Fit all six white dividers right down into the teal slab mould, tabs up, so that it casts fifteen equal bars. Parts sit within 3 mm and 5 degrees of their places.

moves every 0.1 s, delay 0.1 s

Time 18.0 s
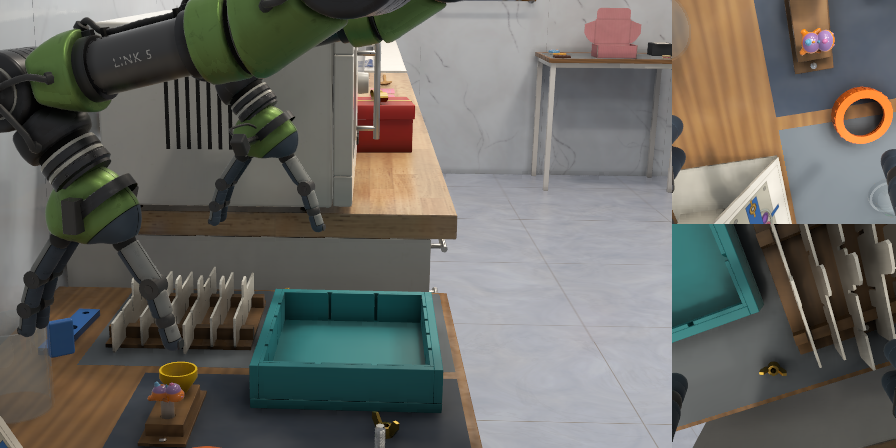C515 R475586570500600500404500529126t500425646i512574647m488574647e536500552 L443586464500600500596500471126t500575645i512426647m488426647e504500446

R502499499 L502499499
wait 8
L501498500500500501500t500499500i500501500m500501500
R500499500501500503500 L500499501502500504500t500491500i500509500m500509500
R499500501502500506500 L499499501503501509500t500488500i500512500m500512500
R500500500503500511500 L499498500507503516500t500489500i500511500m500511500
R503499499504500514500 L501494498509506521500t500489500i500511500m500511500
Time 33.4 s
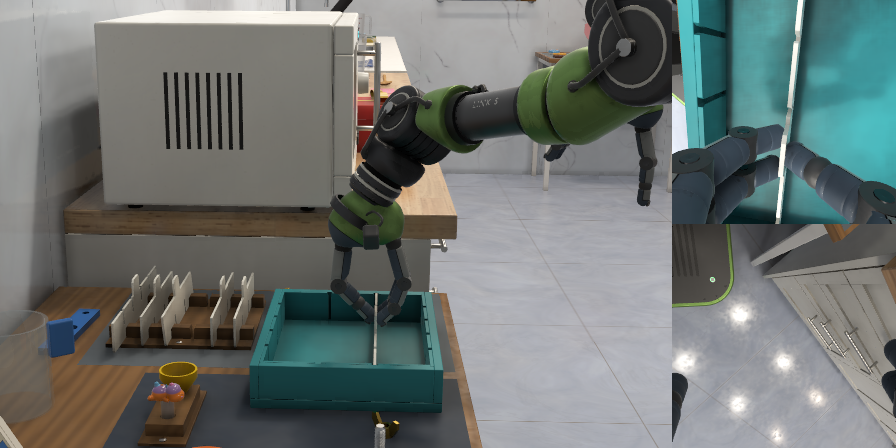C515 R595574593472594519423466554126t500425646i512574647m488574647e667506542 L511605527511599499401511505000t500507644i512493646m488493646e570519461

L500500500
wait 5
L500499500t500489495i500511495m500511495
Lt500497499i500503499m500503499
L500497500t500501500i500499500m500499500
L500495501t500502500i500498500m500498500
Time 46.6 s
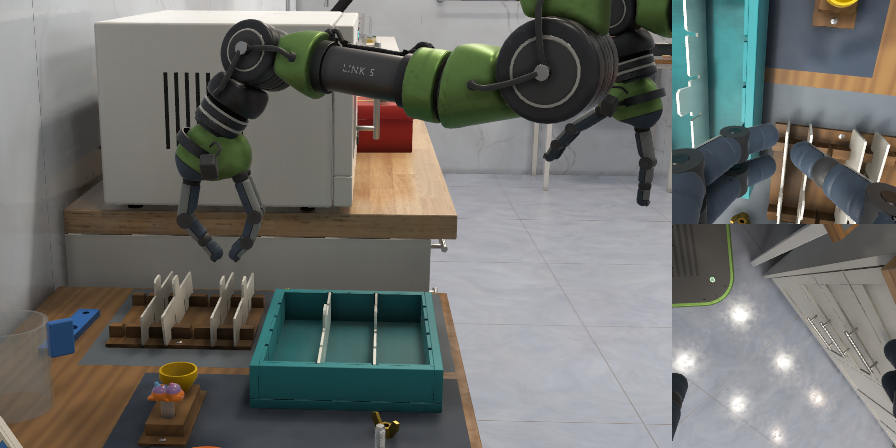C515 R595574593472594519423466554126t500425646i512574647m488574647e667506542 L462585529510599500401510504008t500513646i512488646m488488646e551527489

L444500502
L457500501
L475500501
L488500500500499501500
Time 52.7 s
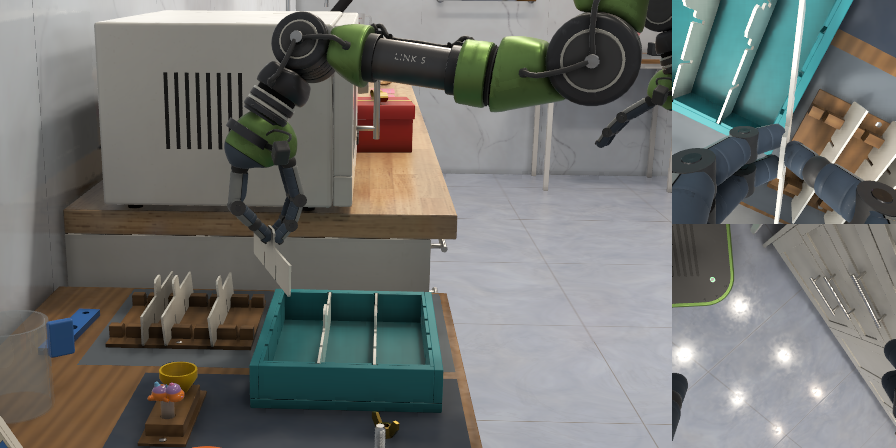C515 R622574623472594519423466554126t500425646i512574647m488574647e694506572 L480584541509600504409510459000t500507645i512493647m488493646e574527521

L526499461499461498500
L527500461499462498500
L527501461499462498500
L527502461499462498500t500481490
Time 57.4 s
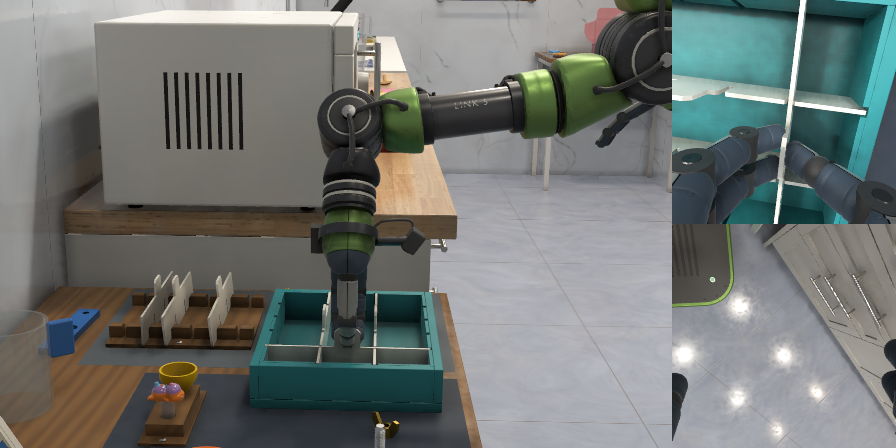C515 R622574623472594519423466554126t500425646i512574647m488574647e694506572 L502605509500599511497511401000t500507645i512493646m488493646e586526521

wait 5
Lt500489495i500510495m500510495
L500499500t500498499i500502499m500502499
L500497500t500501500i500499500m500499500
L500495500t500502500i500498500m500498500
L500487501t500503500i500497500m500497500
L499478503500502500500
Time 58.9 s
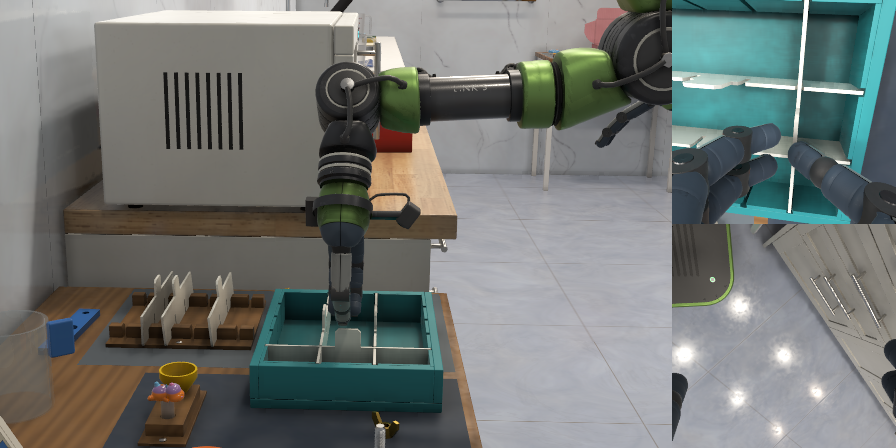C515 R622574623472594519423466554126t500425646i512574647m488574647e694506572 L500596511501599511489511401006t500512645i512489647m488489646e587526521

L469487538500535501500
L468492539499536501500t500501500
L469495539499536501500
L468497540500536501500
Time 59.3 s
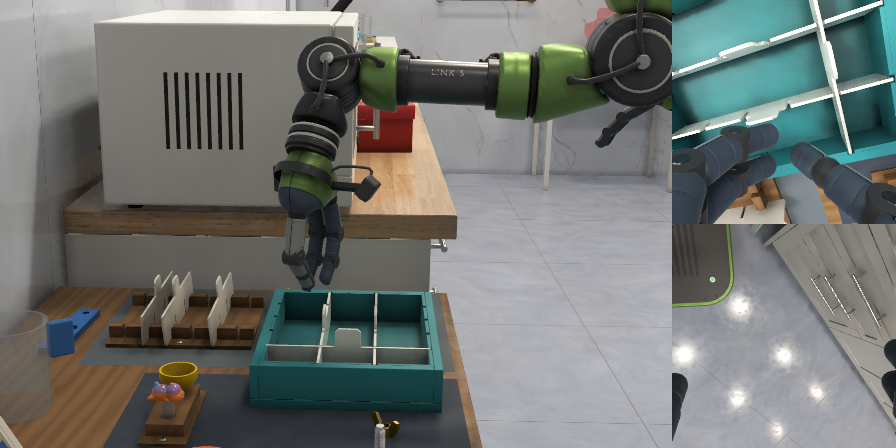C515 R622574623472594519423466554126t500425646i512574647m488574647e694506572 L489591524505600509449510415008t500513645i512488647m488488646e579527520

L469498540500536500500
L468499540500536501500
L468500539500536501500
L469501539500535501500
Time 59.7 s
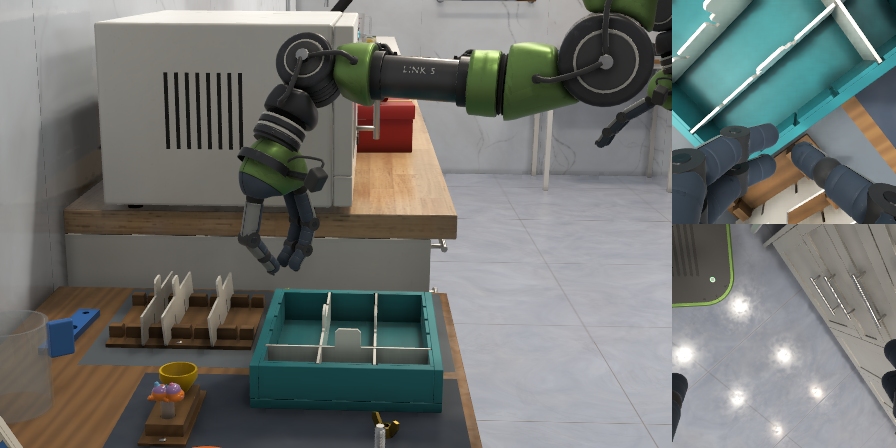C515 R622574623472594519423466554126t500425646i512574647m488574647e694506572 L479590537507600505420509441008t500514645i512488647m488488646e571527522

L469501539500535501500
L469502539500535501500
L468505539500535501500
L469509538500532501500
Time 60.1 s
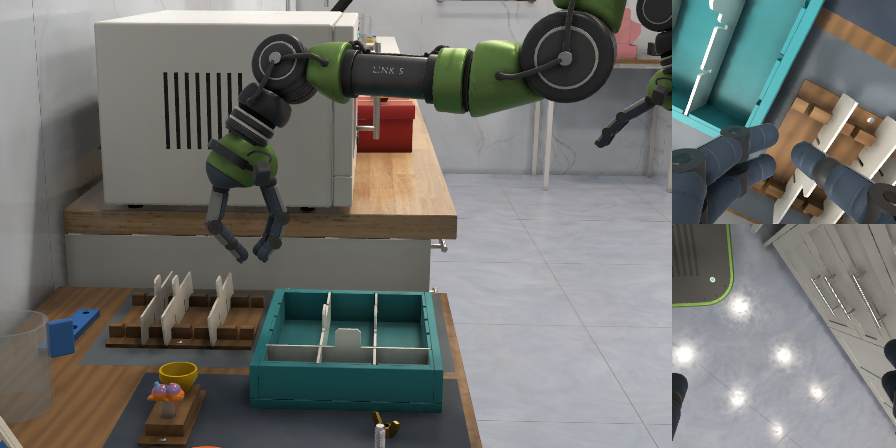C515 R622574623472594519423466554126t500425646i512574647m488574647e694506572 L470591548508600502404509472008t500514645i512488647m488488646e564526525

L475513531500524501500
L483516522501515501500
L491513512
hold
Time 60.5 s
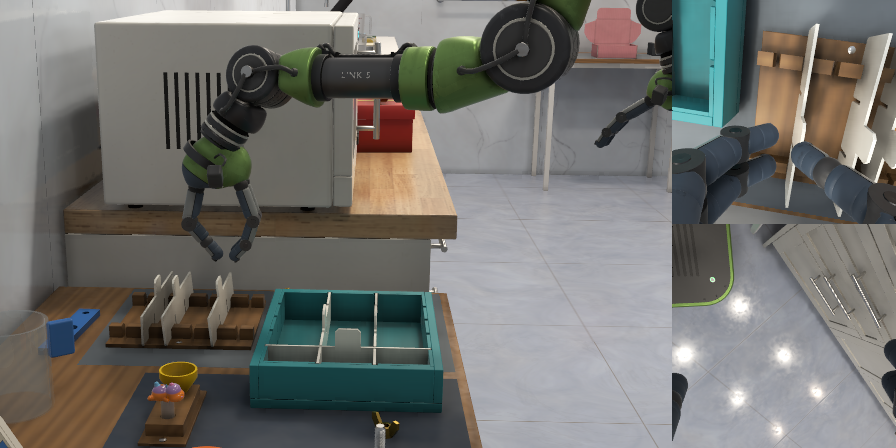C515 R622574623472594519423466554126t500425646i512574647m488574647e694506572 L461596559508600499400508502008t500514645i512488647m488488646e553524529

hold
hold
hold
L499506499
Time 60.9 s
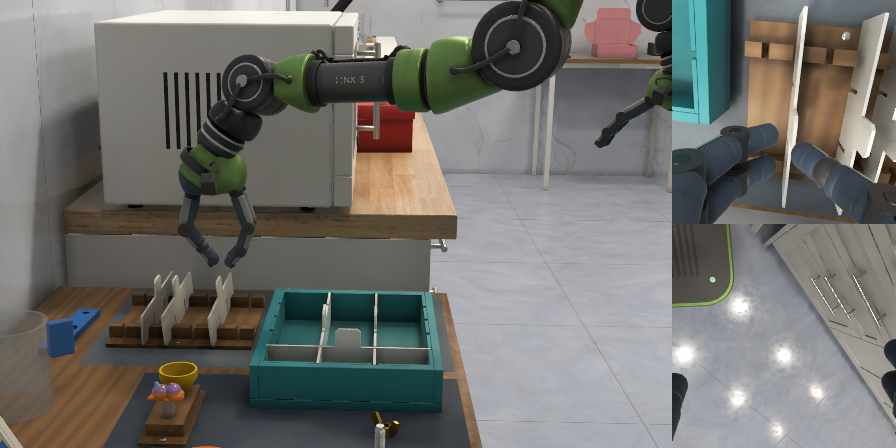C515 R622574623472594519423466554126t500425646i512574647m488574647e694506572 L460597560508600500400508504008t500514645i512488647m488488646e553524530

L497512499
L497518499
L497520499
L498518499
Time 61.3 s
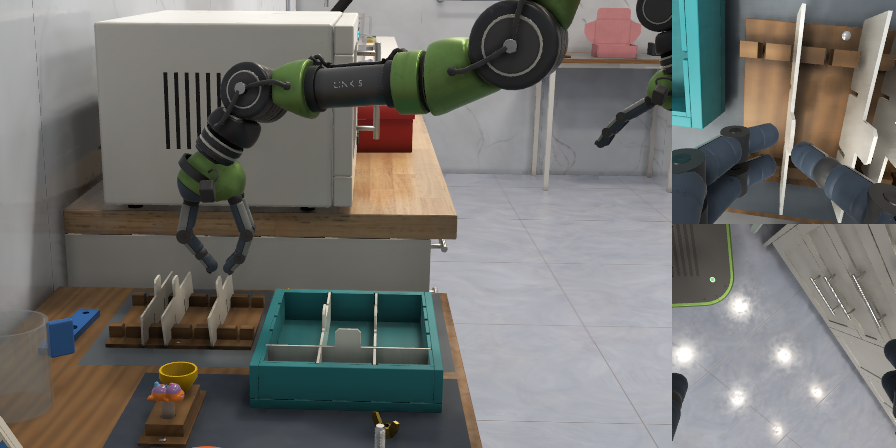C515 R622574623472594519423466554126t500425646i512574647m488574647e694506572 L459601560508600500400508504008t500514645i512488647m488488646e551523530

L499515500
L501509500
hold
hold
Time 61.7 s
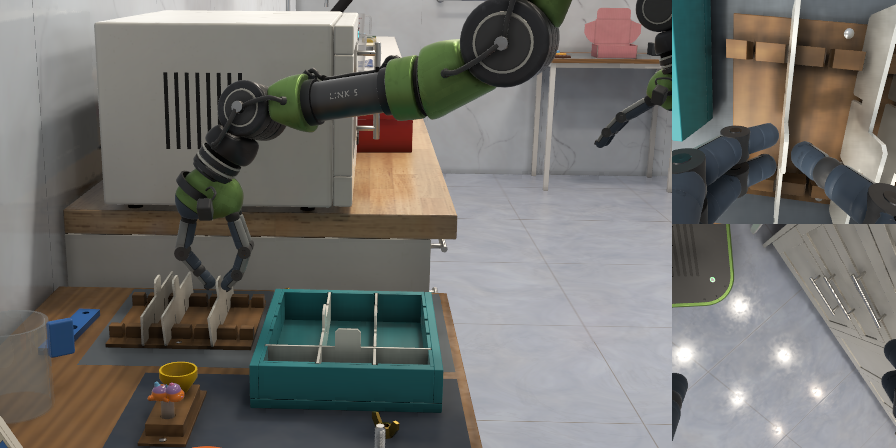C515 R622574623472594519423466554126t500425646i512574647m488574647e694506572 L459605560508600500400508504008t500514645i512488647m488488646e549522531

hold
Lt500497500i500504500m500504500
Lt500496500i500505500m500505500
Li500505500
Lt500496500i500505500m500505500
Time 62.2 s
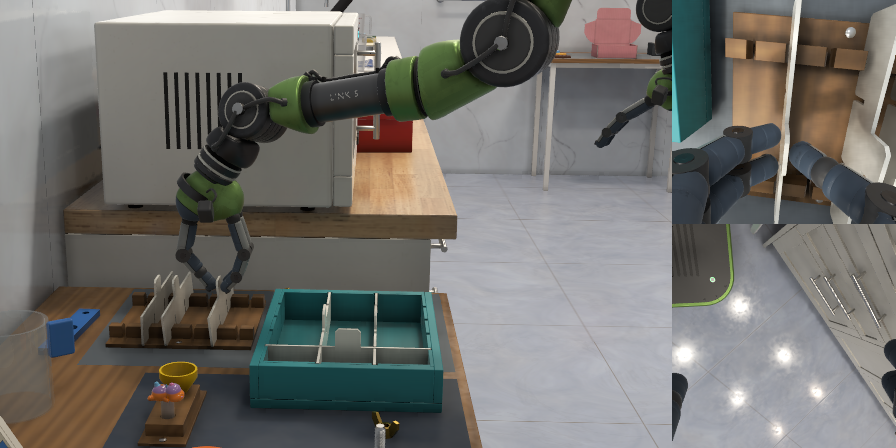C515 R622574623472594519423466554126t500425646i512574647m488574647e694506572 L459606560508600500400508504004t500511645i512490647m488490647e549522531

L501498499t500501500i500501500m500501500
L501490499t500493496i500506497m500506497
L501480499t500485492i500511494m500511494
L503462498t500480489i500515492m500515492
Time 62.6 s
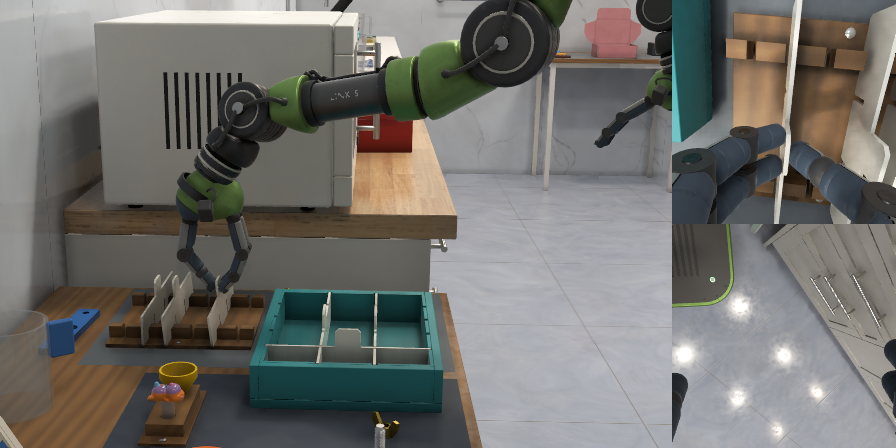C515 R622574623472594519423466554126t500425646i512574647m488574647e694506572 L459604560508600500400508504000t500510644i512493646m488494646e550523530

L507449494500498500500m500514493
L518448484499491500500t500483491
L529457474499482499500
L535471469499473498500
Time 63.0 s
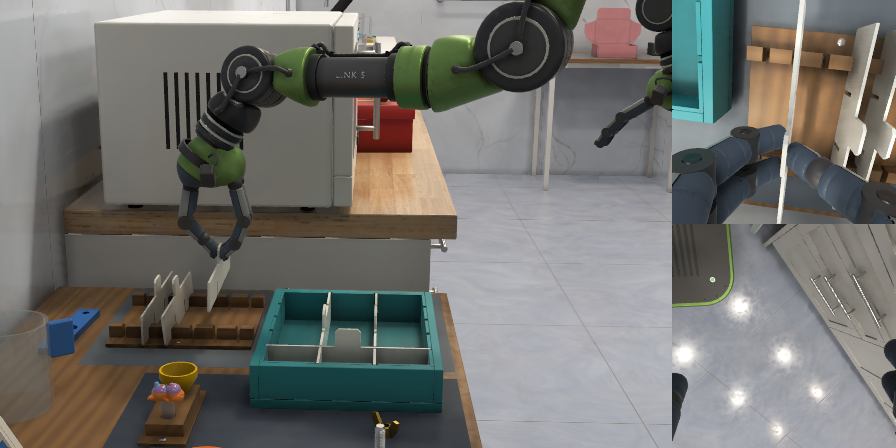C515 R622574623472594519423466554126t500425646i512574647m488574647e694506572 L460592558507600500400507501000t500508644i512494646m488494646e555524529

L535482468500467498500
L533490470500463498500
L532495471499462498500
L532497471499462498500
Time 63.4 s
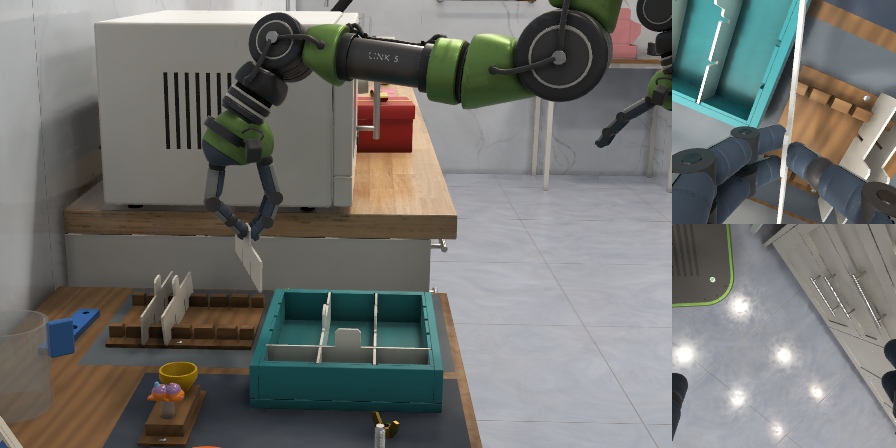C515 R622574623472594519423466554126t500425646i512574647m488574647e694506572 L471584549509600503405509469000t500508644i512494646m488494646e565526525

L532499471499462498500
L532499471499462498500
L532500471499462498500
L532500471499462498500
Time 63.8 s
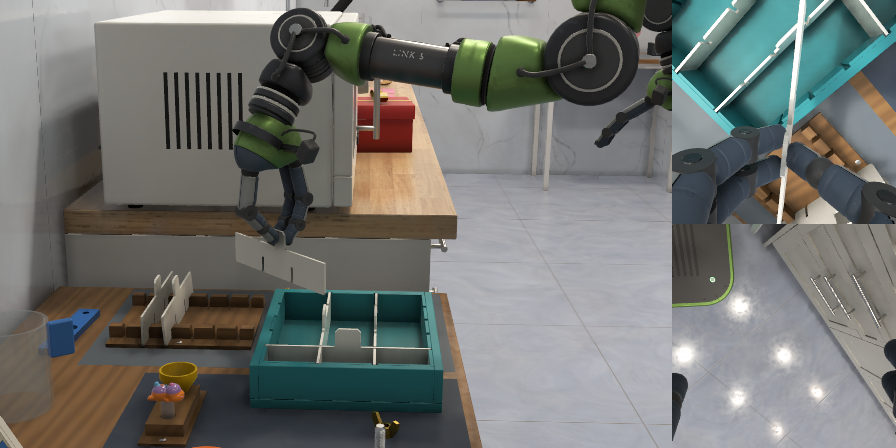C515 R622574623472594519423466554126t500425646i512574647m488574647e694506572 L483583538509599507430511429000t500508644i512494646m488494646e574527522

L532500471499462498500
L532501471499462498500
L531502472499463498500
L531504472499467498500
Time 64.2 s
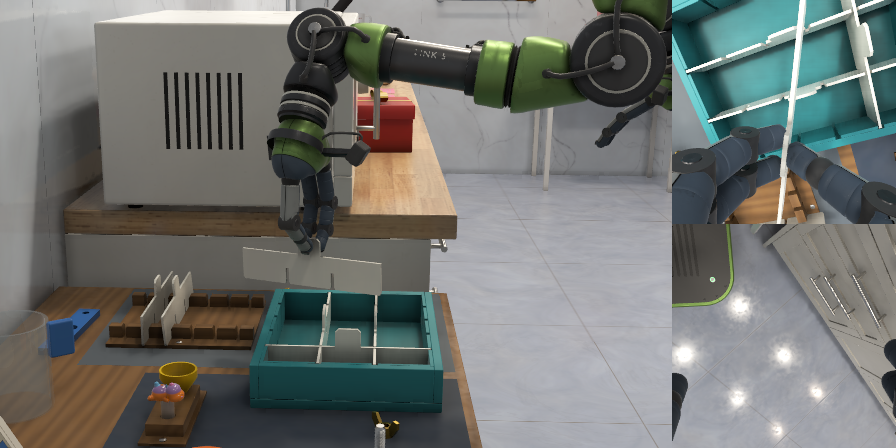C515 R622574623472594519423466554126t500425646i512574647m488574647e694506572 L492584530507599509461511409000t500508644i512494646m488494646e578527520

L529505474499473498500
L523509480499482499500
L515511487500490499500
L507510494
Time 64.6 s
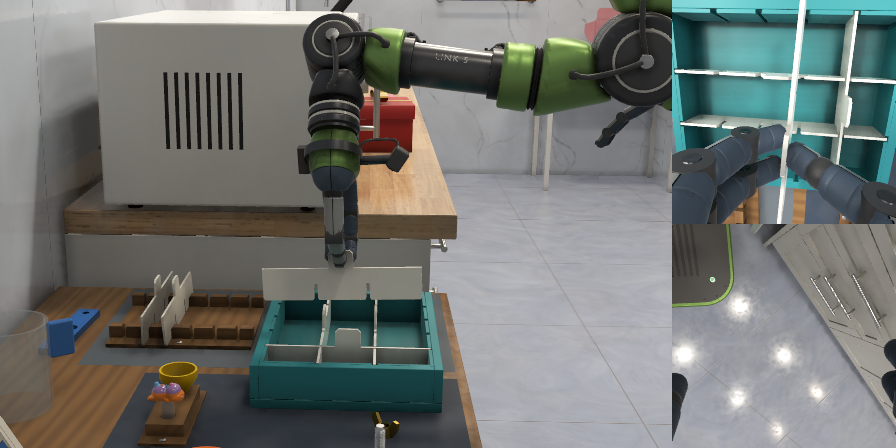C515 R622574623472594519423466554126t500425646i512574647m488574647e694506572 L502586522505599511494511401000t500508644i512494646m488494646e585526519

hold
hold
hold
hold
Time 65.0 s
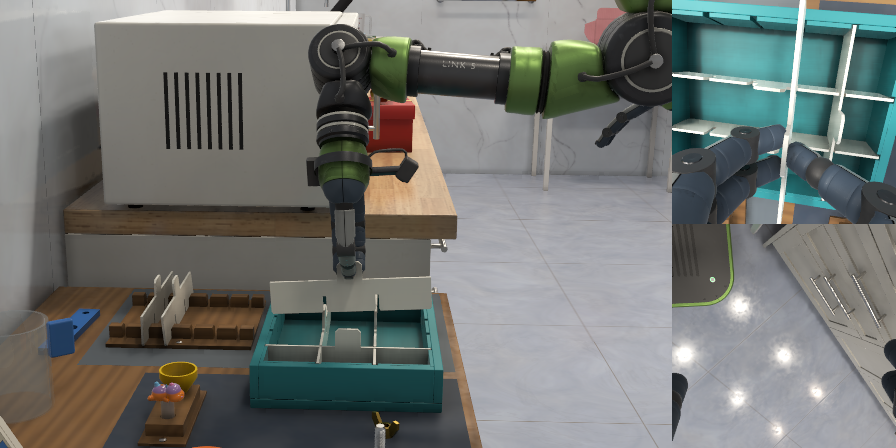C515 R622574623472594519423466554126t500425646i512574647m488574647e694506572 L503588521506599511496512401000t500508644i512494646m488494646e585526520

hold
L500502500
L500504501499500501500
L500506501
L500507501
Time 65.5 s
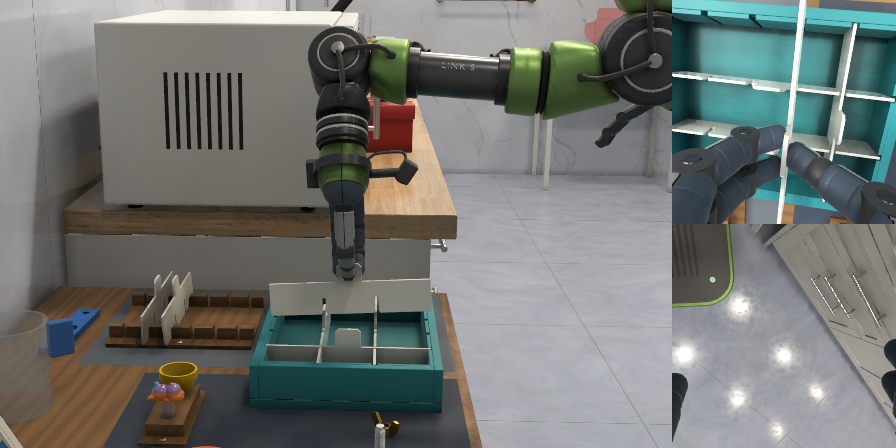C515 R622574623472594519423466554126t500425646i512574647m488574647e694506572 L502589521505599511496511401000t500508644i512494646m488494646e585526520

L500507501
L500508500
L500507500
L500507500
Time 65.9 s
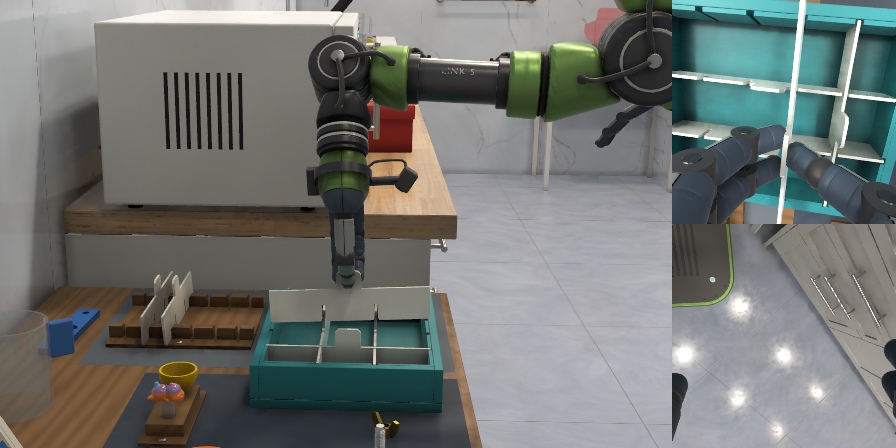C515 R622574623472594519423466554126t500425646i512574647m488574647e694506572 L502591521505599510496510401000t500508644i512494646m488494646e585526519

L500507500t500484492m500515492
L500507500
L500507500
L499506500
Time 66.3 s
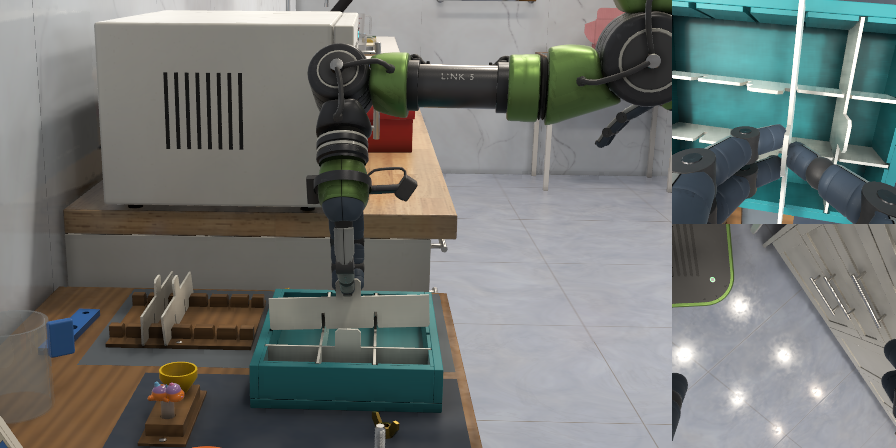C515 R622574623472594519423466554126t500425646i512574647m488574647e694506572 L502594521505599510496511401000t500508644i512494646m488494646e585526520

L499505500
L499505500500500501500
L500505500500500502500
L501506500
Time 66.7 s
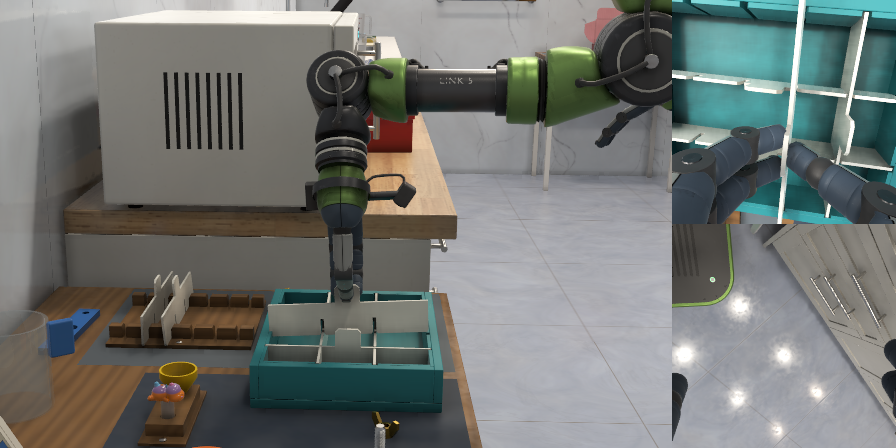C515 R622574623472594519423466554126t500425646i512574647m488574647e694506572 L502595521505599510496511401000t500508644i512494646m488494646e584526520

L502506500500500503500
L502507500
L502507500500500503500
L502508500
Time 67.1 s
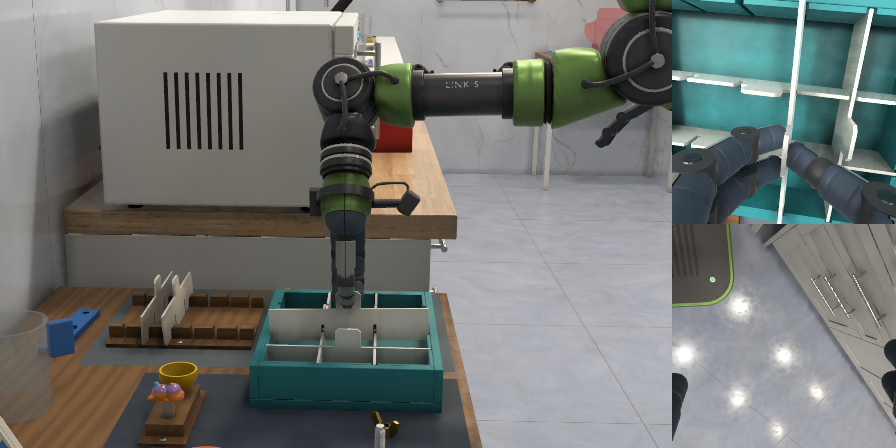C515 R622574623472594519423466554126t500425646i512574647m488574647e694506572 L502597521502599510496510401000t500508644i512494646m488494646e586526519

L502508500
L501508500501500501500
L501507500
L501507500
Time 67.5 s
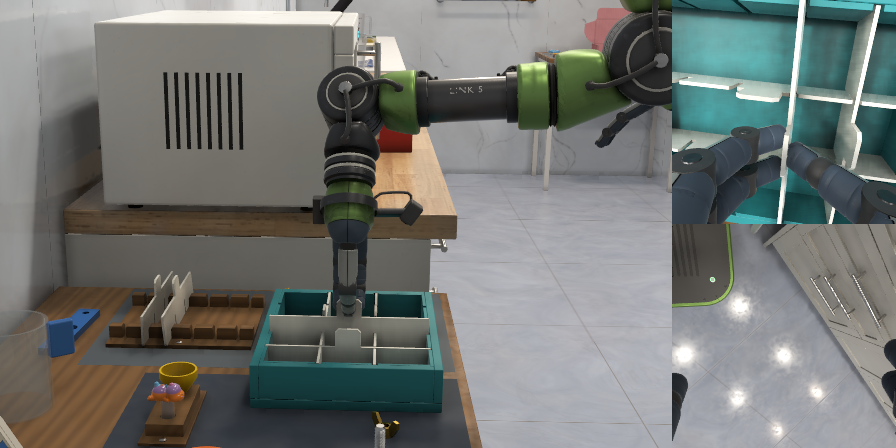C515 R622574623472594519423466554126t500425646i512574647m488574647e694506572 L503600521500599511495511401000t500508644i512494646m488494646e587526519

L501507500
L500508500
L500508500
L500508500
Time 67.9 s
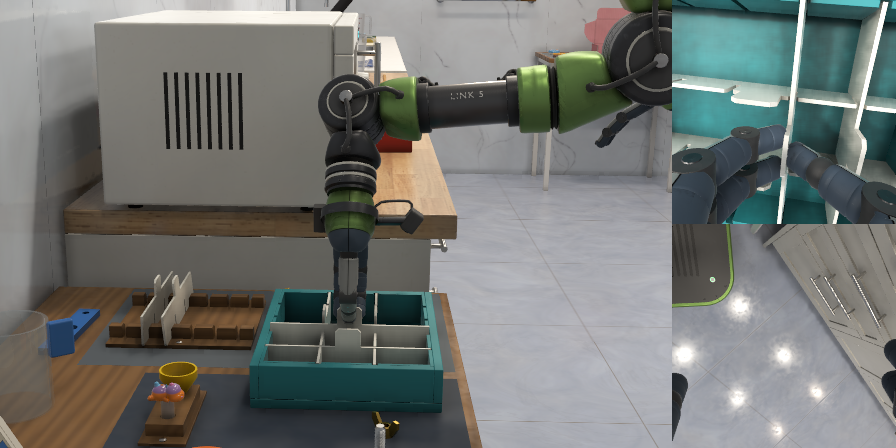C515 R622574623472594519423466554126t500425646i512574647m488574647e694506572 L503603521500599511495511401000t500508644i512494646m488494646e587526519

L500507500
L500506500
hold
hold
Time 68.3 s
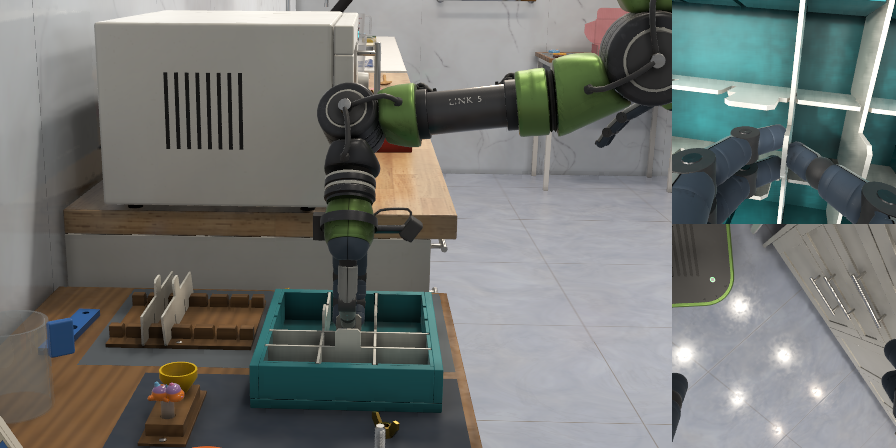C515 R622574623472594519423466554126t500425646i512574647m488574647e694506572 L503605521500599511495511401000t500508644i512494646m488494646e586526519

L500500500
hold
Lt500485493i500515492
hold
hold
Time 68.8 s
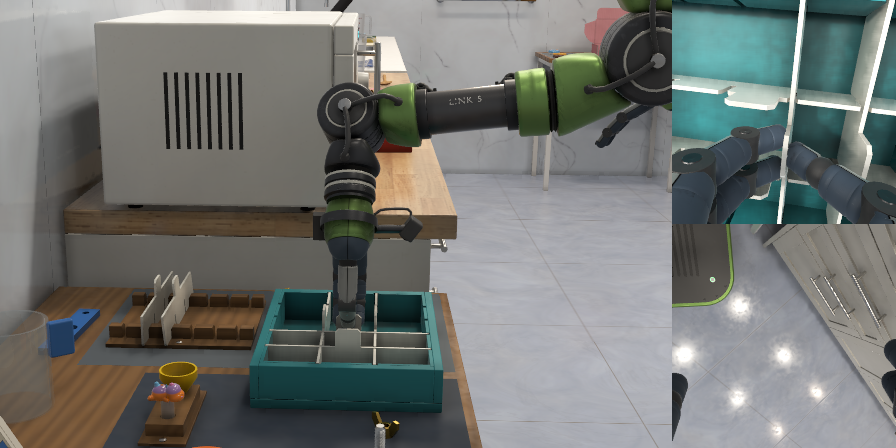C515 R622574623472594519423466554126t500425646i512574647m488574647e694506572 L503605521500599511495511401000t500508644i512494646m488494646e586526519

hold
L501499500t500490496i500509496m500509496
Lt500498499i500502499m500502499
L501497500t500501500i500499500m500499500
L500495500t500502500i500498500m500498500
L500486500
L497478502499502500500
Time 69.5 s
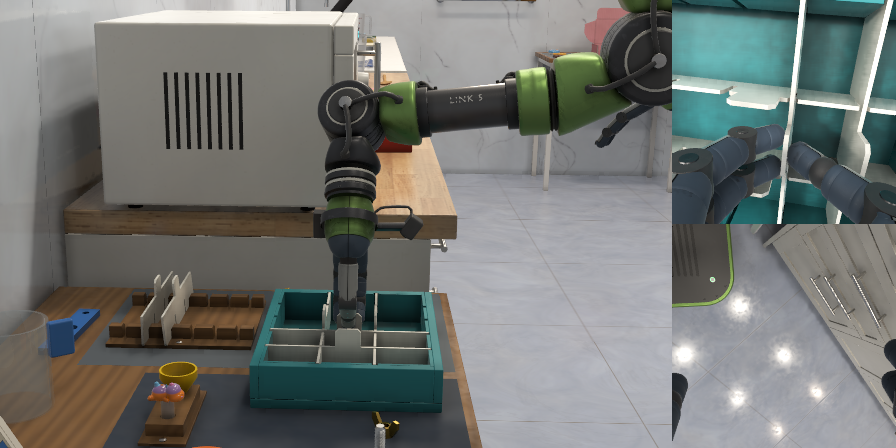C515 R622574623472594519423466554126t500425646i512574647m488574647e694506572 L503604521500599511495511401002t500511644i512492646m488492646e586526519

L487470509499509501500
L475469517499518501500i500498500m500498500
L464473524500527500500i500497500m500497500
L458481528500532500500t500502501i500497500
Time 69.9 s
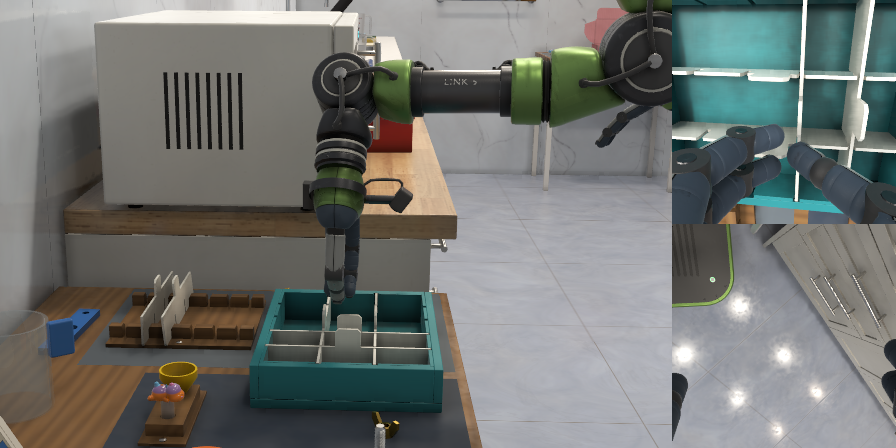C515 R622574623472594519423466554126t500425646i512574647m488574647e694506572 L498595524501599510484510402003t500511644i512491646m488491646e585526519

L456488530499535500500m500497500
L456492530499536501500t500502501i500498501m500498501
L456494530499536501500
L456496530500536501500
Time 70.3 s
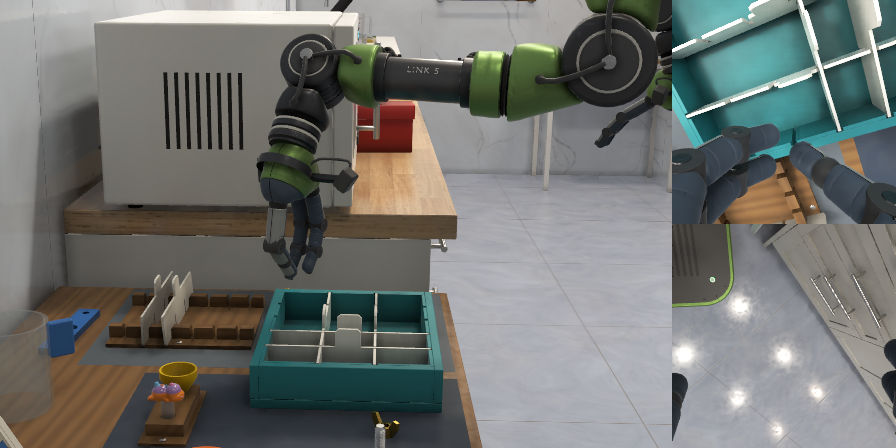C515 R622574623472594519423466554126t500425646i512574647m488574647e694506572 L483591534505600508444509417008t500513645i512488647m488487647e573527522

L456498530500536501500
L456499531500536501500
L456500530500536501500
L456500530500535501500
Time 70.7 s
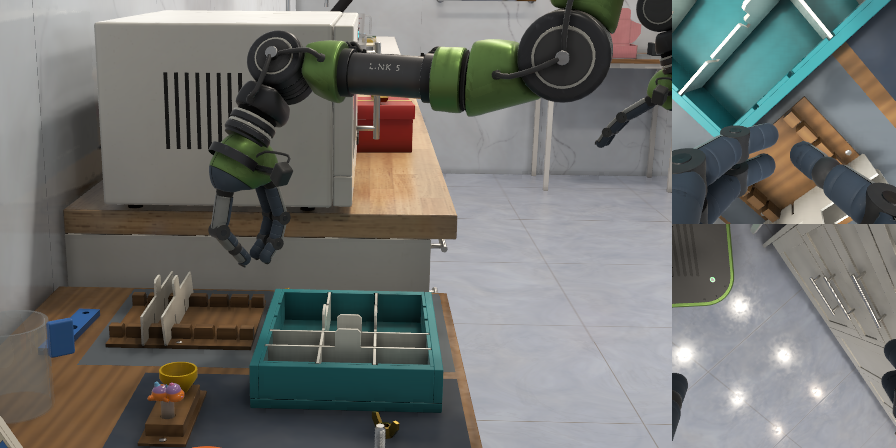C515 R622574623472594519423466554126t500425646i512574647m488574647e694506572 L470590543507600505419509442008t500513645i512487647m488487647e564526524

L456501530500535501500
L456503530499535501500
L455505530499535501500
L457508529500532501500
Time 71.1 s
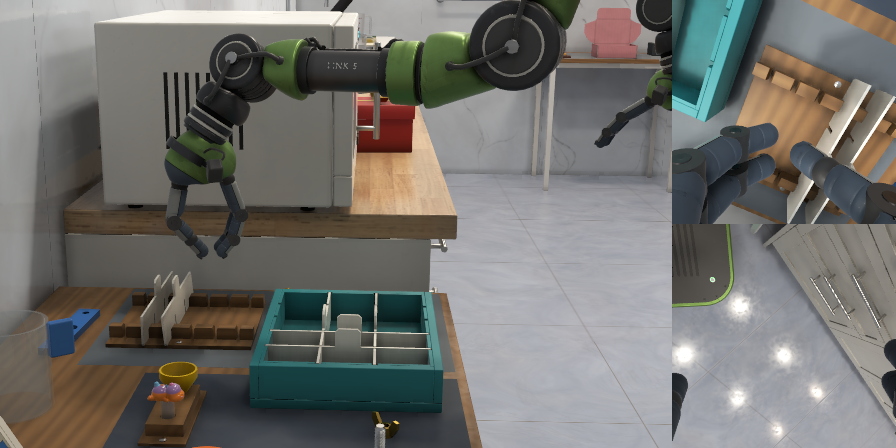C515 R622574623472594519423466554126t500425646i512574647m488574647e694506572 L454592554509600501402509482008t500513645i512487647m488487647e548522530

L465513523500523501500
L476516516501514501500
L488513508
hold
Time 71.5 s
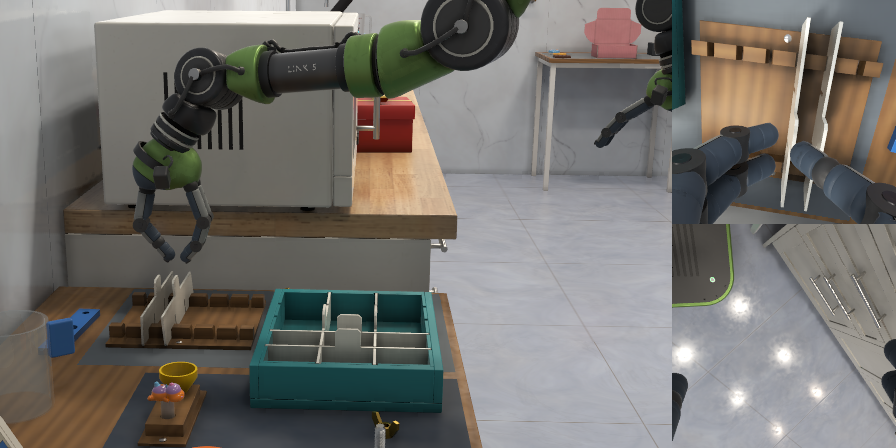C515 R622574623472594519423466554126t500425646i512574647m488574647e694506572 L444596560508600499400508503008t500513645i512487647m488487647e537517534

hold
L501499500500500501500
hold
hold
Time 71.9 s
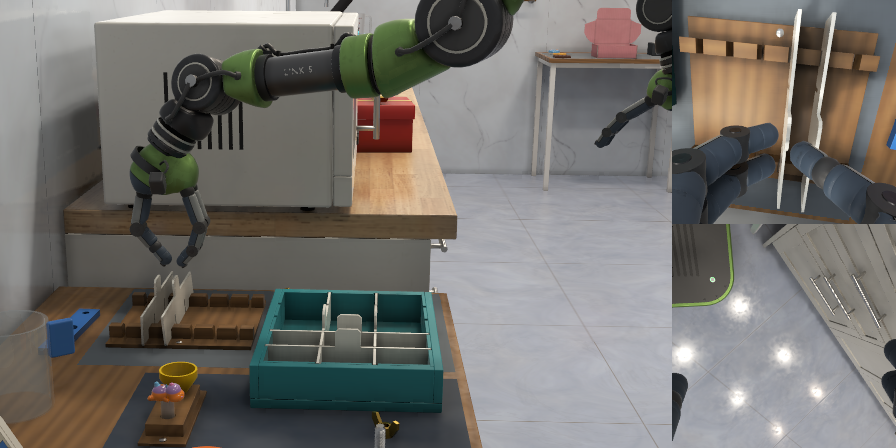C515 R622574623472594519423466554126t500425646i512574647m488574647e694506572 L444597560508600499400508503008t500513645i512487647m488487647e536517534

hold
L501506500
L501513500
L501519500
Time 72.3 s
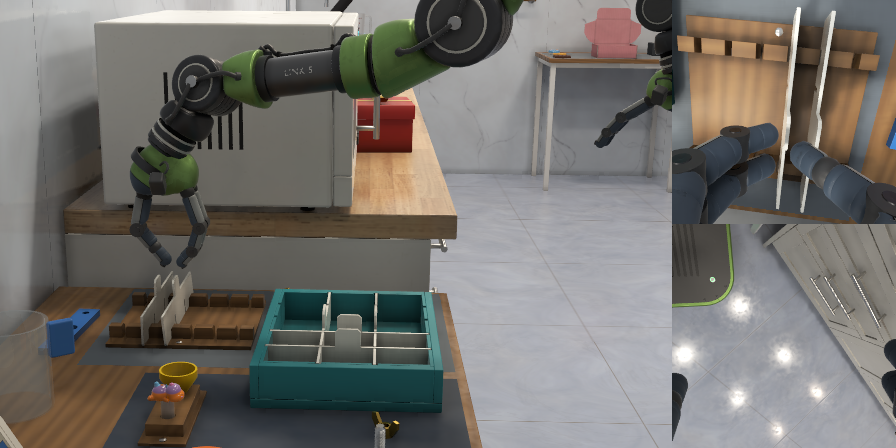C515 R622574623472594519423466554126t500425646i512574647m488574647e694506572 L444598560508600499400508503008t500513645i512487647m488487647e536517534

L501521500
L501518500
L501515500
hold
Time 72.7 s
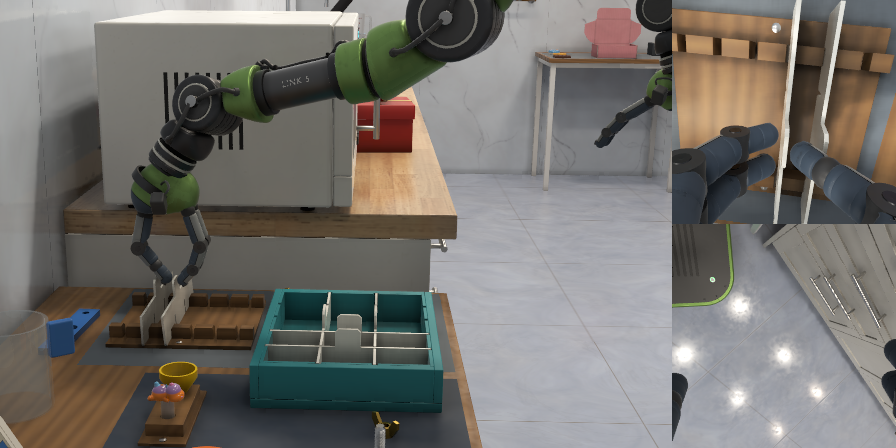C515 R622574623472594519423466554126t500425646i512574647m488574647e694506572 L444604561508600499400508503008t500513645i512487647m488487647e534516535

L501504500
Lt500501501
Lt500502501
hold
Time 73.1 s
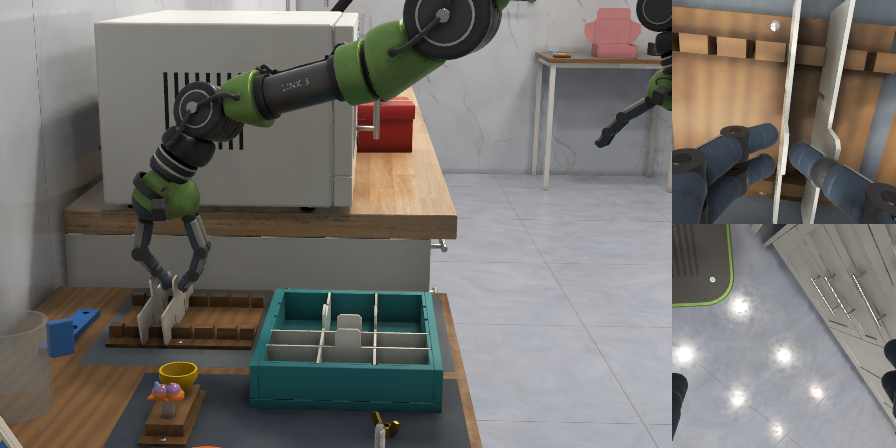C515 R622574623472594519423466554126t500425646i512574647m488574647e694506572 L444606561507600499400507503008t500512645i512487647m488487647e533515535

hold
Lt500496501i500506500m500506500
hold
Lt500495500i500506499m500506499
Lt500498499i500502499m500501499
Lt500491496i500506497m500506497
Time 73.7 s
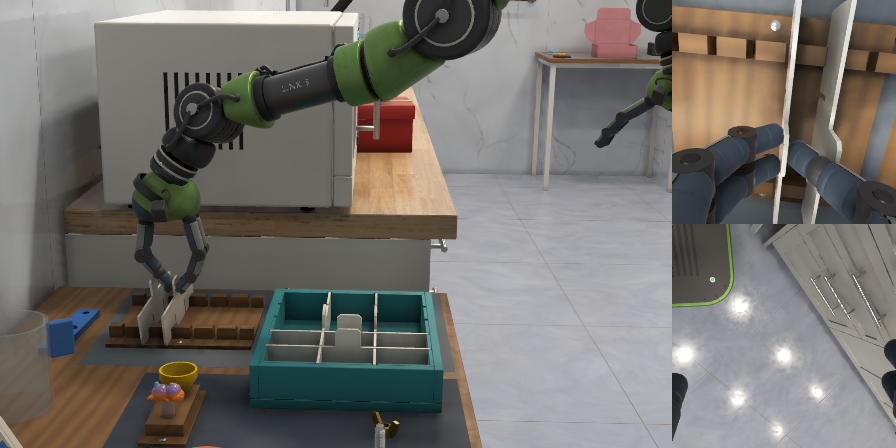C515 R622574623472594519423466554126t500425646i512574647m488574647e694506572 L444606561507600499400507503000t500509646i512492647m488492647e533515535

Lt500484491i500512494m500512494
Lt500480488i500516492m500516492
Lt500481489
L501494499t500482490i500516492
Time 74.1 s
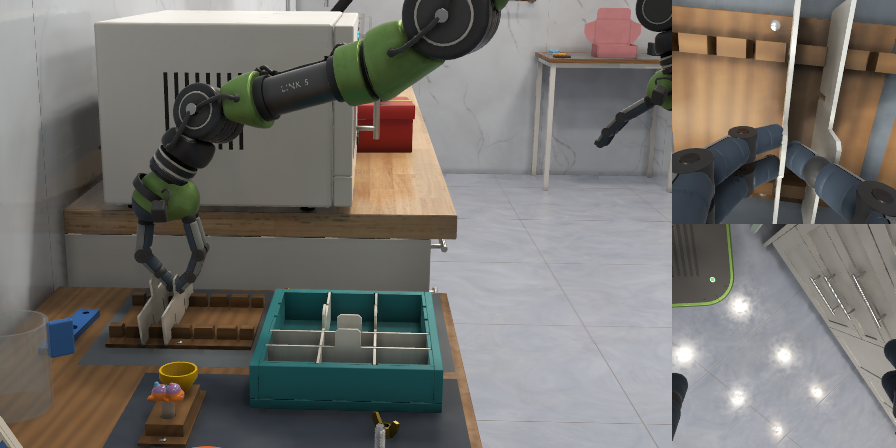C515 R622574623472594519423466554126t500425646i512574647m488574647e694506572 L444606561508600499400508503000t500507644i512492646m488492646e533515535

L501485499
L503469499
L506453497
L517447492500496499500
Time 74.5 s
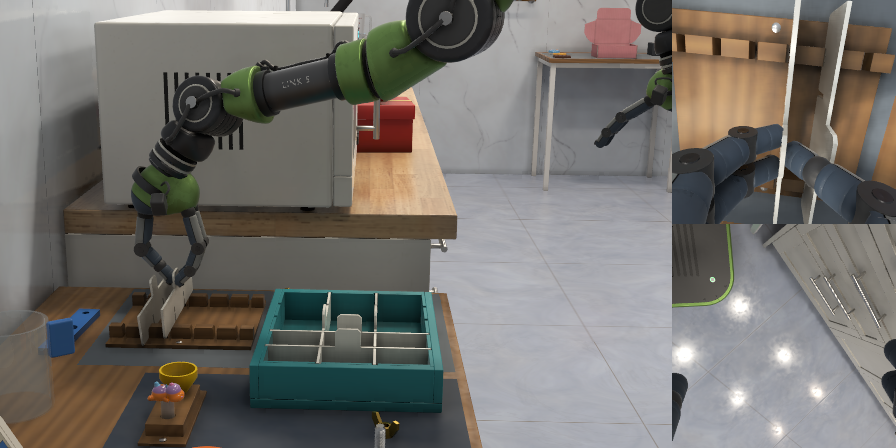C515 R622574623472594519423466554126t500425646i512574647m488574647e694506572 L444601560507600499400507503000t500507644i512493646m488492646e537517534

L532452485500487499500
L544464479500477498500
L548477478500469498500
L547486478500464498500
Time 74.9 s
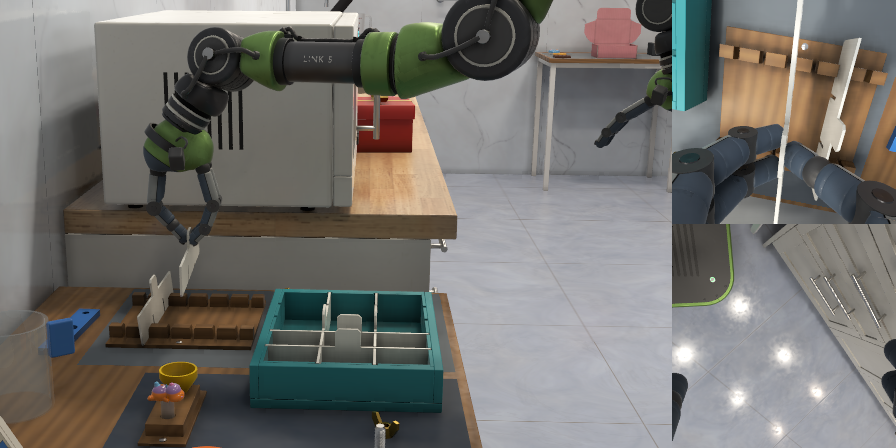C515 R622574623472594519423466554126t500425646i512574647m488574647e694506572 L451587557508600500401508493000t500507644i512493646m488492646e546521531

L545493479499462498500
L544496479499461498500
L543498479499462498500
L543499479499462498500
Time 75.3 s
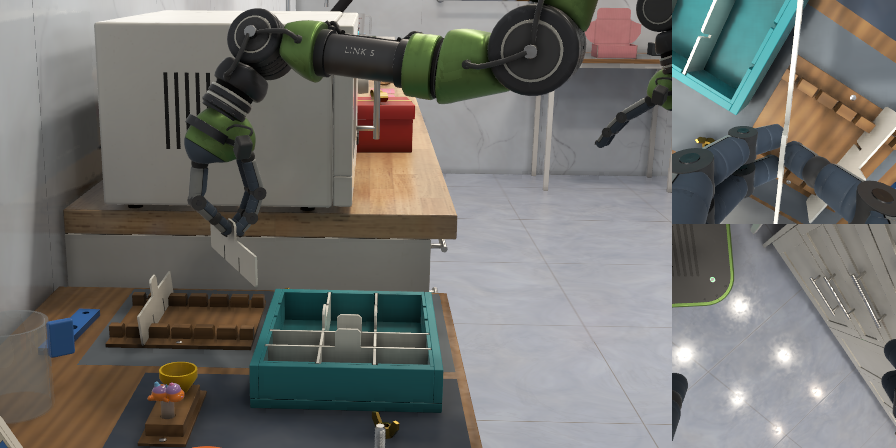C515 R622574623472594519423466554126t500425646i512574647m488574647e694506572 L468583550509600504414510450000t500507644i512493646m488492646e560525526

L543500478499462498500
L544500478499461498500
L544500478499461498500
L544501479499461498500
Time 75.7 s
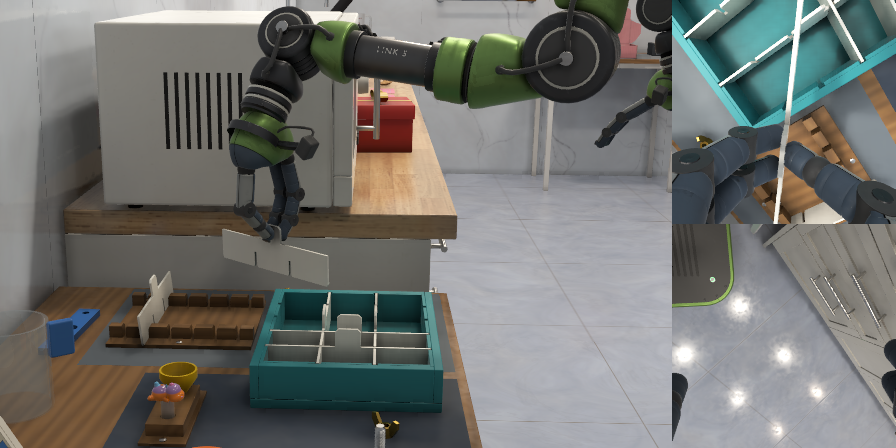C515 R622574623472594519423466554126t500425646i512574647m488574647e694506572 L481583543508599508443511419000t500507644i512493646m488492646e569526523

L543502479499462498500
L542503480499465498500
L541504480499470498500
L535507484499478499500
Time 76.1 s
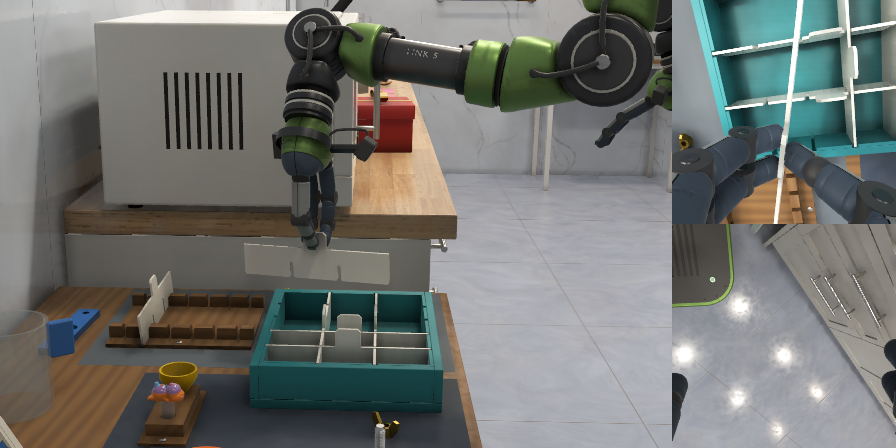C515 R622574623472594519423466554126t500425646i512574647m488574647e694506572 L495584536506599510481511403000t500507644i512493646m488492646e578527520

L525510488500487499500
L514510494
L506507497500498499500
hold
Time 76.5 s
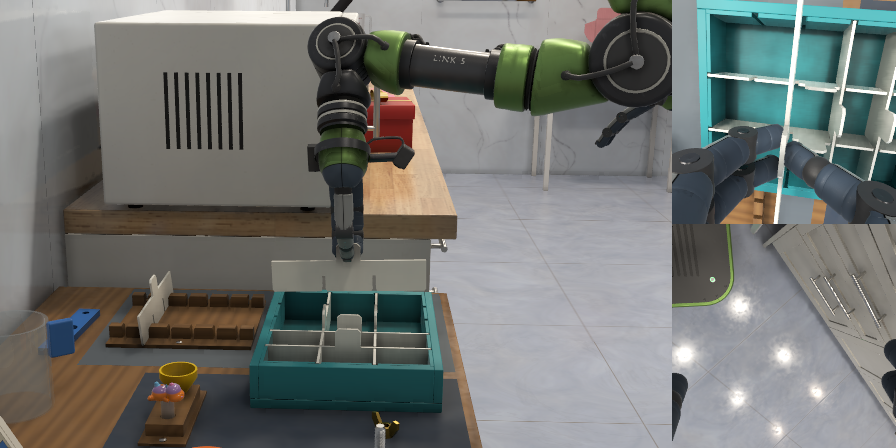C515 R622574623472594519423466554126t500425646i512574647m488574647e694506572 L503587533505599511496511401000t500507644i512493646m488492646e583526519

hold
hold
L500500500
hold
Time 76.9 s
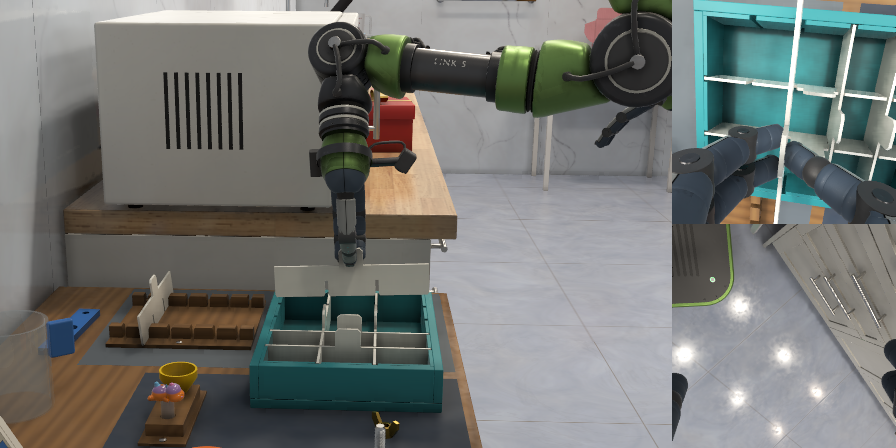C515 R622574623472594519423466554126t500425646i512574647m488574647e694506572 L503588533506599510496511401000t500507644i512493646m488492646e583526519

L500502500499500500500
L499504500t500483491i500517492m500516492
L499506500498500500500
L499507500498500499500
L499507500
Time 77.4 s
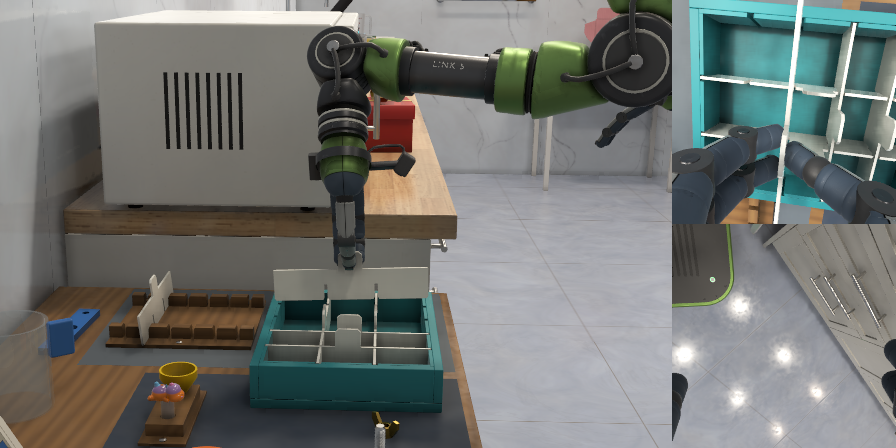C515 R622574623472594519423466554126t500425646i512574647m488574647e694506572 L503589533506599509496509400000t500507644i512493646m488492646e582526519

L500508500
L500508500
L500508500
L500507500
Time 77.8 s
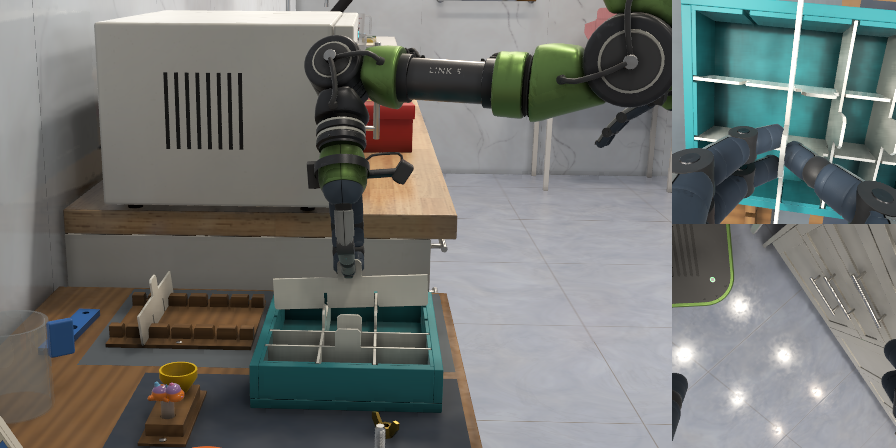C515 R622574623472594519423466554126t500425646i512574647m488574647e694506572 L503592533507599508496508400000t500507644i512493646m488492646e581527519

L500507500
L500507500
L500507500
L500506500
